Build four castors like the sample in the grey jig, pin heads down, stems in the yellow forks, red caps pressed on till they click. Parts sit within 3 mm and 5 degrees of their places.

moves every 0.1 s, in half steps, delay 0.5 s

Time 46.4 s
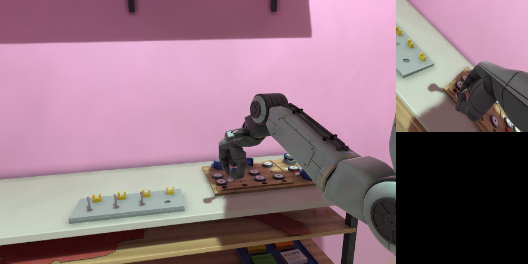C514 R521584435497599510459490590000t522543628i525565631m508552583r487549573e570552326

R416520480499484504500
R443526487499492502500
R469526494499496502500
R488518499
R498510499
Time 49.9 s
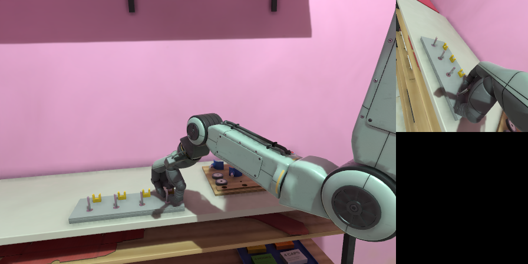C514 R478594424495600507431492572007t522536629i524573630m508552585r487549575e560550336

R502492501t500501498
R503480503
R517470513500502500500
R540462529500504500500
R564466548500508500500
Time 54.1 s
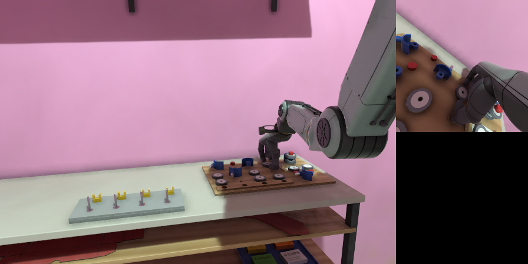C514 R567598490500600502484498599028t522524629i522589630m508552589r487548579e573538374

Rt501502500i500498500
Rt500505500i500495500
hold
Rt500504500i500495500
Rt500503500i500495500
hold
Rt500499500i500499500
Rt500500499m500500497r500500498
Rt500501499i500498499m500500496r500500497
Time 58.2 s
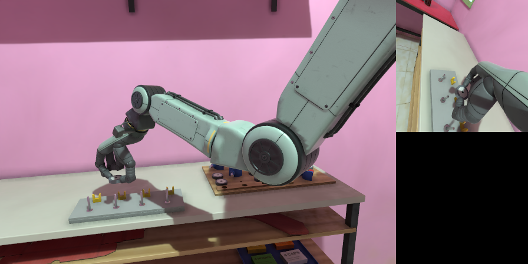C514 R438580422500600501413499549020t523529628i523583630m508552583r487549573e532538356

R500508500
hold
R500502500
hold
hold
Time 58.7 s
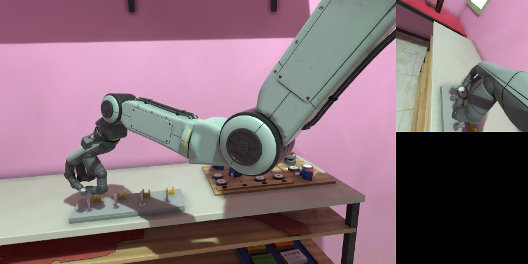C514 R426584416499600501411499545020t523529628i523583630m508552583r487549573e525534356

hold
R500506500
R500516500
R500524500
R500528500
R500534500
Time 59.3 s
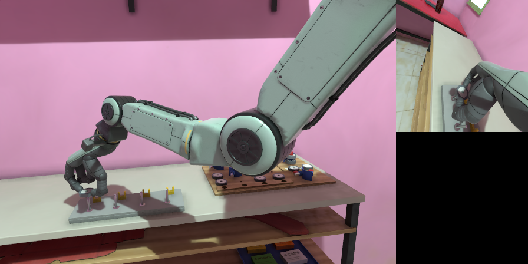C514 R426585416499600501411499545020t523529628i523583630m508552583r487549573e525534356

R501538498
R501530498
R500518500
R500508500
hold
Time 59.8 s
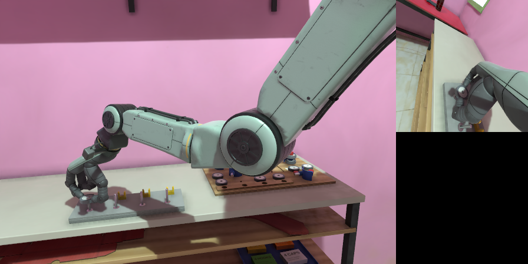C514 R426592416499600501411499545020t523529628i523583630m508552583r487549573e526534355

hold
Rt499501500
Ri500499500
Rt500499500i500501500
hold
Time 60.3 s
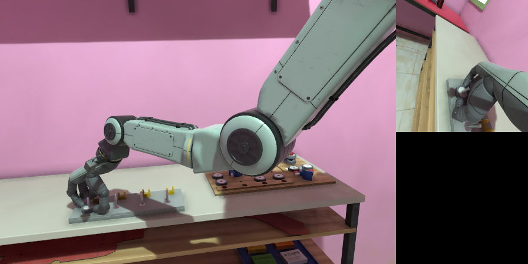C514 R426597416499600501411499545019t523529628i523583630m508552583r487549573e525534355

Rt501498500i500501500
Ri500501500
Rt500498500i500502500
hold
R500498500
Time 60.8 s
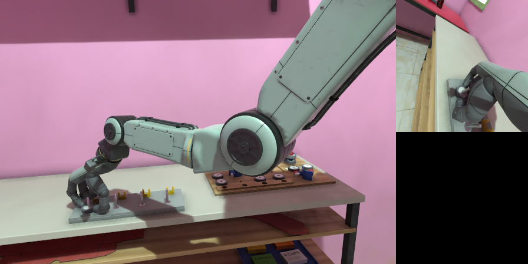C514 R426597416499600501411498545021t523528629i523584630m508552583r487549573e526534355

R502488501
R504472501m500500503r500499502
R519452507i499500500m500500504r500499504
R537440516500498500500m500500505r500499505
R567446528500494500500
R597460540498490499500t499500500m500500502r500500502
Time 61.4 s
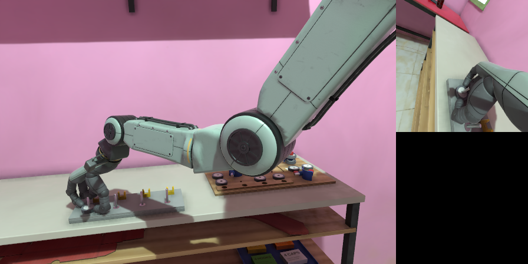C514 R426596416499600501411499545024t523526629i523586630m508552583r487549573e526534355

R612478546498488499500
R615494549499488498500m500500501r500500501
R616502547499486498500
R616500547500484500500
R616500547500484500500
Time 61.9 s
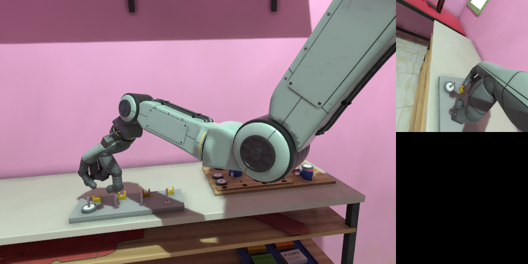C514 R441582422498600501409498541024t523526629i522586630m508552588r487548579e534539356

R615500549499484498500
R615502549499486498500
R616502547501486498500
R616502547501486498500
R614504546499486498500
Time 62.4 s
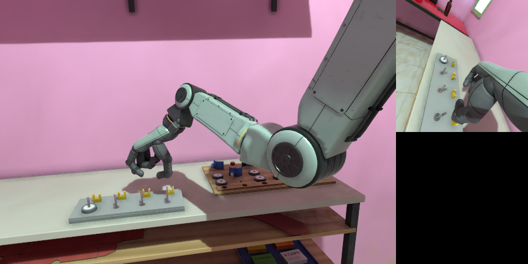C514 R472581435497600501404497529024t522526629i522586630m508552589r487548580e549542359

R606514544499488498500
R593524539500492500500
R563530527500496500500
R536532514501498498500
R514526504
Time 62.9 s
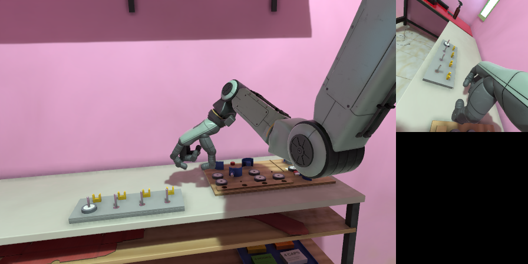C514 R500582446498600501401498517024t522526629i522586630m508552589r487548580e557541364

R502516501
R500508500
R500504500
hold
hold
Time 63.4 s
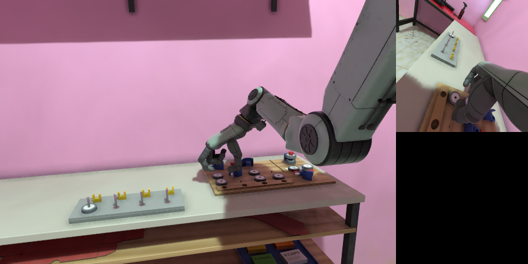C514 R519589454498600500401498511024t522526629i522586630m508552589r487548580e564539371

hold
R500512500t500498500i500503500
R500524500
R500530500t500498500
R500532500
R500526500500500500500
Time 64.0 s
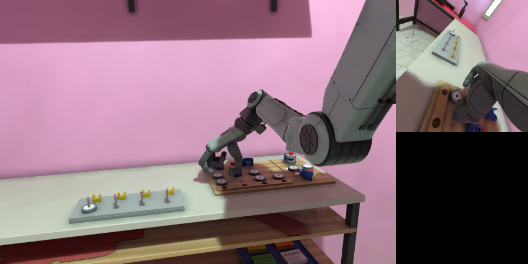C514 R519590454498600501401498511024t522526629i522586630m508552589r487548580e564539371

R500514500
hold
R500502500
hold
Ri499500500
